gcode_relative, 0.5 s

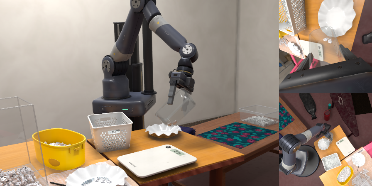R 369 375 144, 42 -17 -89, -78 43 -45, 90. Camera 1438 523 389, -95 -27 -18, -27 96 -4

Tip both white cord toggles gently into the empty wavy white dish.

G91 G1 X-1.6 Y-4.7 Z0.0 A2.7 B-2.9 C-2.1 S87.0
